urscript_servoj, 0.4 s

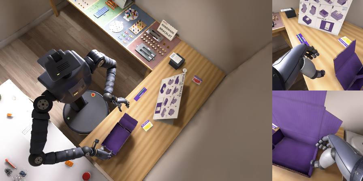R joints 66 53 -104 100 27 -22 94, 528 -153 91, -2 48 -88, 100 6 1, 53, tips 15 13 124, 21 80 126, 4 81 125, -13 81 121, -28 83 109. L joints -3 31 -46 123 -27 -96 135, 396 193 75, 52 -20 -83, -27 -96 6, 54, tips 15 -11 125, 20 -80 125, 4 -80 126, -12 -81 122, -27 -81 109. Torso joints 763. Base. Camera 630 -170 1683, -16 33 -93, 75 65 10
servoj([1.1434, 0.9180, -1.8124, 1.7456, 0.4646, -0.3785, 1.6469]) # right
rq_move(115) # right
set_thumb([0.015, 0.013, 0.124]) # right
set_index([0.021, 0.080, 0.126]) # right
set_middle([0.004, 0.081, 0.125]) # right
set_ring([-0.013, 0.081, 0.121]) # right
set_little([-0.028, 0.083, 0.109]) # right
servoj([-0.0454, 0.5353, -0.8115, 2.1508, -0.4660, -1.6700, 2.3610]) # left
rq_move(111) # left
set_thumb([0.015, -0.011, 0.125]) # left
set_index([0.020, -0.080, 0.125]) # left
set_middle([0.004, -0.080, 0.126]) # left
set_ring([-0.012, -0.081, 0.122]) # left
set_little([-0.027, -0.081, 0.109]) # left
set_torso([0.763])
set_base([0.000, 0.000, 0.0000])

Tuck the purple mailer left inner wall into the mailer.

servoj([1.1396, 0.8972, -1.8319, 1.7166, 0.4803, -0.3667, 1.6381]) # right
rq_move(116) # right
set_thumb([0.011, 0.016, 0.124]) # right
set_index([0.021, 0.079, 0.125]) # right
set_middle([0.004, 0.086, 0.127]) # right
set_ring([-0.013, 0.082, 0.121]) # right
set_little([-0.028, 0.084, 0.109]) # right
servoj([-0.0184, 0.5092, -0.8227, 2.0963, -0.4832, -1.6480, 2.3550]) # left
rq_move(145) # left
set_thumb([0.015, -0.018, 0.125]) # left
set_index([0.021, -0.073, 0.125]) # left
set_middle([0.004, -0.074, 0.126]) # left
set_ring([-0.012, -0.074, 0.122]) # left
set_little([-0.027, -0.075, 0.109]) # left
